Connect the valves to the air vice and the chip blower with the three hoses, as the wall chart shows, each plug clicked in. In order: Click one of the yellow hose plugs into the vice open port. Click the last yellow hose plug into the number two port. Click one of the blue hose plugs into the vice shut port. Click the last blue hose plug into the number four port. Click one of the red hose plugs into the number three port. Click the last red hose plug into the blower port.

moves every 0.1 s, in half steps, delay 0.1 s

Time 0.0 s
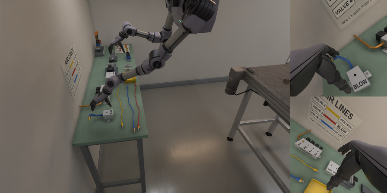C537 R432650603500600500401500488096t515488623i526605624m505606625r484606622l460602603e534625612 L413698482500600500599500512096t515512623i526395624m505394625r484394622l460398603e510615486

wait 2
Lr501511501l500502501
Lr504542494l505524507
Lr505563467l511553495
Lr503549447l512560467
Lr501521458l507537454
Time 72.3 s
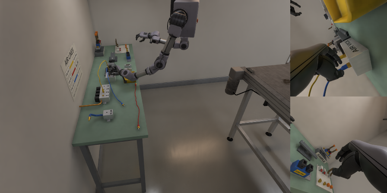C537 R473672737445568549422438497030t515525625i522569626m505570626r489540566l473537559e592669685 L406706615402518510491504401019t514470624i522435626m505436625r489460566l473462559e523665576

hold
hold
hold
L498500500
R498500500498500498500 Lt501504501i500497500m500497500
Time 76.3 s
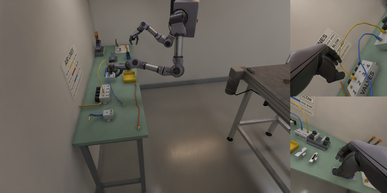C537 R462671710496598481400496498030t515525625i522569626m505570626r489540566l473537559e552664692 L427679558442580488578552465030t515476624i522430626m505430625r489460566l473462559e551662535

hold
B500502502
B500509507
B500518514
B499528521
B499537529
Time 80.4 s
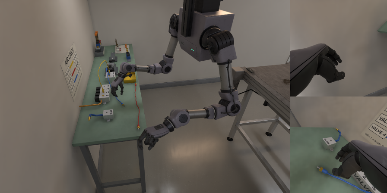C537 R438708526508598482420496441030t515525625i522569626m505570626r489540566l473537559e532667563 L490679380458580457584552515030t515476624i522430626m505430625r489460566l473462559e606662430

R508540497
R504518497
hold
hold
hold
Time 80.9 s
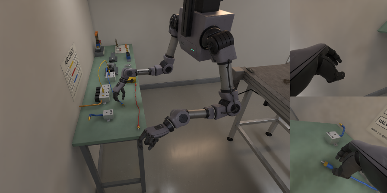C537 R439717525508598482420496440030t515525625i522569626m505570626r489540566l473537559e533668563 L490679380458580457584552515030t515476624i522430626m505430625r489460566l473462559e606662431

hold
R504506497
R507514493500502500500
R512524486500504500500
R512528484500506500500
R508528489500506500500
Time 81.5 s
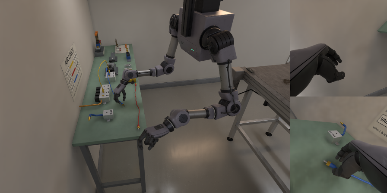C537 R441721523508598482419496442030t515525625i522569626m505570626r489540566l473537559e535668561 L490679380458580457584552515030t515476624i522430626m505430625r489460566l473462559e606662430

R505524493
R504520497
R500512500
hold
hold
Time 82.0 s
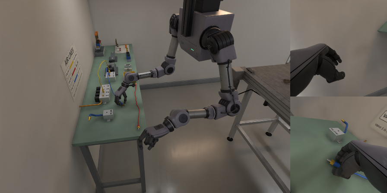C537 R442725522507598482418496443030t516524625i522569626m505569625r489540566l473537559e536668559 L490679380458580457584552515030t515476624i522430626m505430625r489460566l473462559e606662431

hold
Rt499504500i499495500m500496500
R502504500t499506500i499493500m500495500
Ri499493500m500495500
Rt499507499i499493499m500495500
Rt499507499i499493499m500495500
R502506500t500506500i499494500m500495500
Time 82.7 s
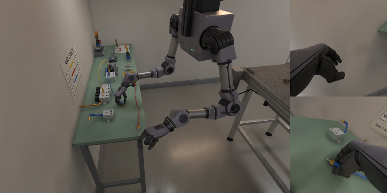C537 R442725522507598482418496444020t515527625i522561626m505564625r489540566l473537559e536668559 L490679380458580457584552515030t515476624i522430626m505430625r489460566l473462559e606662431

Rt500504500i500495500m500495500
R504506501t500499500i500500499m500495500
Ri500500499m500495500
Rm500495500
Rm500495500
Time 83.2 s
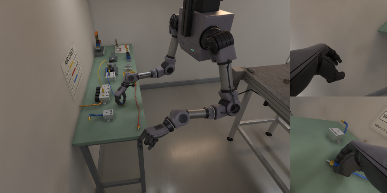C537 R441725522507598482418495443012t515531625i521557625m505558625r489540566l473537559e536668559 L490679380458580457584552515030t515476624i522430626m505430625r489460566l473462559e606662430

Rt501510498i500497499m500498499r500500499
Rt502519495i499493498m500495497r500500497l500500498
Rt502524492i499490496m500492495
Rt502521492m500490495r500500497l500500497
Ri499489496m500489495r500500497
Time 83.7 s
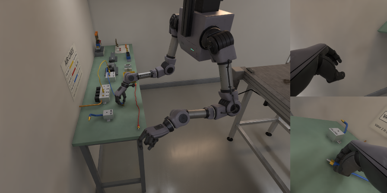C537 R441725522507598482418495443008t515533624i521557625m505557625r489540564l473538558e536668559 L490679380458580457584552515030t515476624i522430626m505430625r489460566l473462559e606662430

Rl500500498
Rt502520493r500500497l500500498
hold
Rr500501497l500501498
R504500501
R504490501i499489496r500501498l500501498
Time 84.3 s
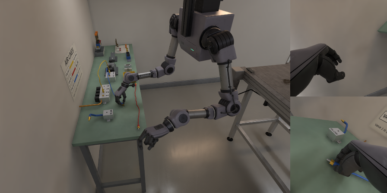C537 R441725522507598482418495443008t515534624i521557625m505556625r489540559l473538554e536668559 L490679380458580457584552515030t515476624i522430626m505430625r489460566l473462559e606662430

R502472502500500500500
R500454500500502502500t501514496i499492497m500493497r500501499l500501498
R500446502499504510500r500501499
R505446503501506518500r500501499l500501499
R506448511502510526500t502517494i499491497m500491496r500501499
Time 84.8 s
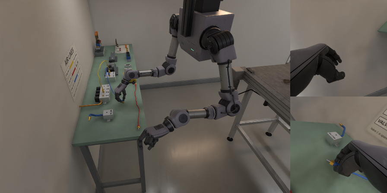C537 R442717522504598482417493445008t515533624i521556625m505556625r488542556l472539551e539669559 L490679380458580457584552515030t515476624i522430626m505430625r489460566l473462559e606662430

R502450516503514532500t502516495i499492497m500492496
R499454522507514533500t502518494i499491497m500491496
R498458529509514535500t502520493i499490496m500490495
R493462535513512534500t502521493i499489496
R490466540517512534500
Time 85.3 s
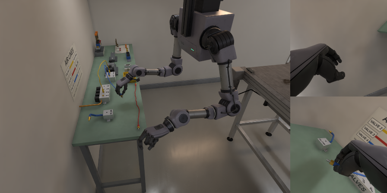C537 R441704527475596487416472453008t515533624i521556625m505556625r488543555l472540551e552669557 L490679380458580457584552515030t515476624i522430626m505430625r489460566l473462559e606662430

R484472543521508533500
R482478543523506533500
R480484543525502531500
R480488541528500528500
R480490541530498526500t502517494i499491496m500491495
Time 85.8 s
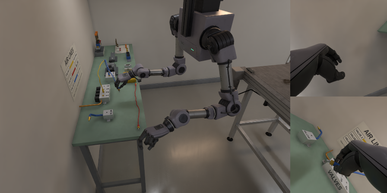C537 R436697539447585506424456452007t514533624i521556625m505556625r488543555l472540551e558669560 L490679380458580457584552515030t515476624i522430626m505430625r489460566l473462559e606662430

R480494541530494524500t502514495i499492496m500492496
R479496539531492522500i499492497
R477498538533490521500
R477500536533488519500i499493497
R477502536531486518500
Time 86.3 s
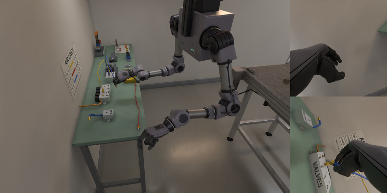C537 R429694550429567524437457435008t515533624i521556625m505556625r488543555l472540551e557670568 L490679380458580457584552515030t515476624i522430626m505430625r489460566l473462559e606662430

R477502536531484518500
R475502534531484518500
R474504532531486516500
R476504528528486514500
R476506528528484512500
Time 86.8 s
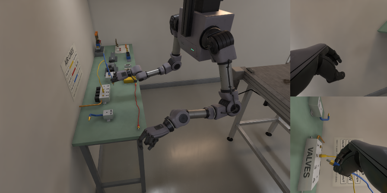C537 R422694560416546530453469417008t515533624i521556625m505556625r488543555l472540551e552669579 L490679380458580457584552515030t515476624i522430626m505430625r489460566l473462559e606662430

R472508530530482512500
R466510531530482512500t502517495i499492497
R460512530532482513500t502515496
R456514529530482512500
R453514525525484508500
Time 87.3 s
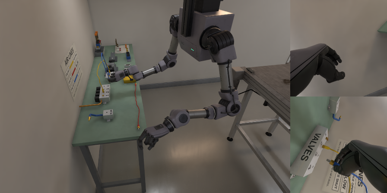C537 R414696567408528526470489405008t515533624i521556625m505556625r488543555l472540551e542667587 L490679380458580457584552515030t515476624i522430626m505430625r489460566l473462559e606662430

R453514521519486507500t502516495
R456512515511492504500
R463508509504498501500t502515495
R471506506502500500500
R482504505
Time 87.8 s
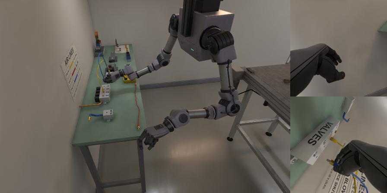C537 R403698571404518520479502402008t515533625i521556625m505556625r488543555l472540551e528664588 L490679380458580457584552515030t515476624i522430626m505430625r489460566l473462559e606662431

R492502503t501515495
hold
hold
R500506500
R500514502
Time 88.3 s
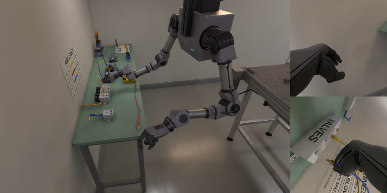C537 R399699572404518521480502402008t515533624i521556625m505556625r488543555l472540551e526663587 L490679380458580457584552515030t515476624i522430626m505430625r489460566l473462559e606662431

R500522500
R500526500
R500526500498500500500
R500520500
R500516500
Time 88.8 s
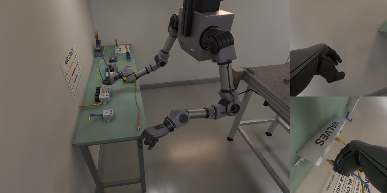C537 R399704572404518520480502402008t515533624i521556625m505556625r488543555l472540551e524663584 L490679380458580457584552515030t515476624i522430626m505430625r489460566l473462559e606662430

R498512500
R498510500
R500508502
R500508502
hold
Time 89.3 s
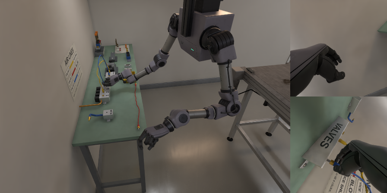C537 R399707572404518520480502402008t515533624i521556625m505556625r488543555l472540551e522663583 L490679380458580457584552515030t515476624i522430626m505430625r489460566l473462559e606662431

R500504500
Rt502517494i499491497
Rt503519493i499490496m500490495
Rt503521493i499489496m500489495
hold
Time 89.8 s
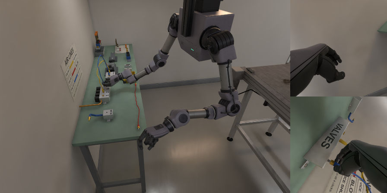C537 R399708573404518520480502402008t514533624i521556625m505556625r488543555l472540551e522663582 L490679380458580457584552515030t515476624i522430626m505430625r489460566l473462559e606662431

R502506502
R504510501
R504514501502500498500
R504514501
R504514501
hold
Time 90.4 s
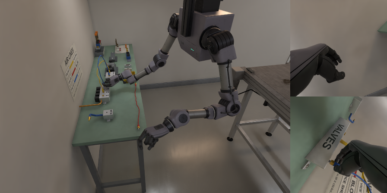C537 R399709573404518520480502402007t514533624i521556625m505556625r488543555l472540551e521663582 L490679380458580457584552515030t515476624i522430626m505430625r489460566l473462559e606662431

hold
hold
R505508503t506531486i499484493m500484491r500500501
R505510505t508540478i498479489m500479487
R507514507499500496500t508541478
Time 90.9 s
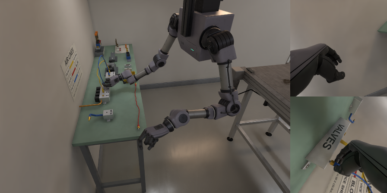C537 R399709573404518520480502402007t514534624i521556625m505556625r488543556l472540551e521663582 L490679380458580457584552515030t515476624i522430626m505430625r489460566l473462559e606662431

R509520507i498477489m500478487
R511524508501502496500m500477486r500500499
R513528508501502494500
R515530508t507541477i498478490m500479488
R516530510
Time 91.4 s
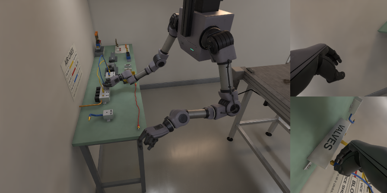C537 R400710573404519520480502402006t514535624i521555625m505556625r488543556l472540551e522663582 L490679380458580457584552515030t515476624i522430626m505430625r489460566l473462559e606662431

R509524509t507537480i498481491m500480489
R505520509
R503512508501502496500
R499504506502502498500
R494498503502502502500
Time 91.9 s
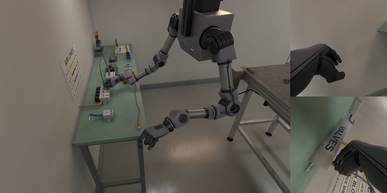C537 R400711573404520520480501402004t513536623i521555625m505556626r488543555l472540551e521663582 L490679380458580457584552515030t515476624i522430626m505430625r489460566l473462559e606662431

R490492501
R490490501500500502500t505533484i499484492m500482490r500500501
Rt504528488i499486494m500485492l500500501
Rt503523491i499489495m500488494r500499502
Rt502518494i499492497m500490495r500499502l500499502
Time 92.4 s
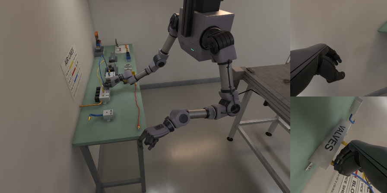C537 R400711573404519520480502402005t514536624i521555625m505556626r488543556l472540551e521663582 L490679380458580457584552515030t515476624i522430626m505430625r489460566l473462559e606662430

Rt501512496i500495498m500494497
Rt500504499i500498499m500498499r500500499l500500499 L503506504504496499500
Rt500501500i500499500m500500499r500501498 L511510504508492499500
Rt500500499i500500499m500500499 L520518509516488498500
R494494501i500501500m500500499 L526524512521484495500
